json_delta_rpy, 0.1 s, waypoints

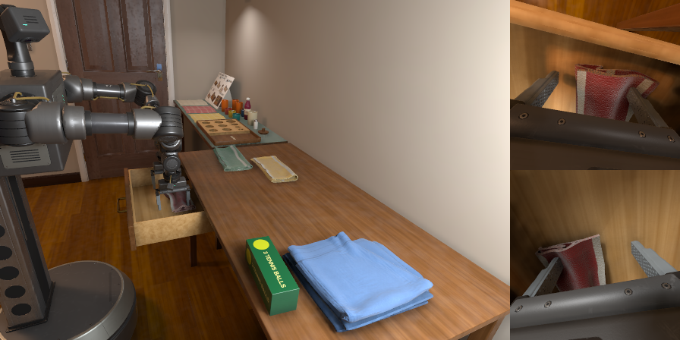R 483 -46 664, 1 1 -100, -100 1 -1, 110. L 487 159 661, 1 0 -100, 100 -2 1, 110. Base. Camera 314 -1199 1353, 39 82 -41, 91 -41 6

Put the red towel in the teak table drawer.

{"right": {"position": {"x": 2.4, "y": -0.8, "z": -2.5}, "rotation": {"roll": -0.5, "pitch": 0.3, "yaw": -0.4}}, "left": {"position": {"x": 1.3, "y": 0.5, "z": -1.1}, "rotation": {"roll": -0.1, "pitch": 0.2, "yaw": 0.4}}, "base": {"forward": 0.2, "left": 0.0, "turn_left": 0.0}}
